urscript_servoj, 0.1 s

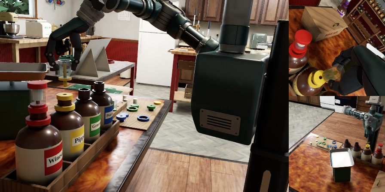R joints 120 4 -88 91 93 -68 50, 454 226 1078, -1 -1 -100, 74 67 -1, 29, tips 15 24 125, 24 69 126, 6 68 125, -10 43 56, -22 42 51. Torso joints 576. Base. Camera -111 764 1202, 47 -84 -25, -86 -50 7
servoj([2.0923, 0.0777, -1.5424, 1.5853, 1.6171, -1.1921, 0.8705])
rq_move(177)
set_thumb([0.015, 0.024, 0.125])
set_index([0.024, 0.069, 0.126])
set_middle([0.006, 0.068, 0.125])
set_ring([-0.010, 0.043, 0.056])
set_little([-0.022, 0.042, 0.051])
set_torso([0.576])
set_base([0.000, 0.000, 0.0000])

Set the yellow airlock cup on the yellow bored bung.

servoj([2.0891, 0.0739, -1.5368, 1.5876, 1.6108, -1.1949, 0.8815])
rq_move(216)
set_thumb([0.016, 0.034, 0.123])
set_index([0.023, 0.063, 0.125])
set_middle([0.006, 0.064, 0.124])
set_ring([-0.011, 0.043, 0.055])
set_little([-0.021, 0.041, 0.051])
set_base([0.000, 0.000, -0.0001])
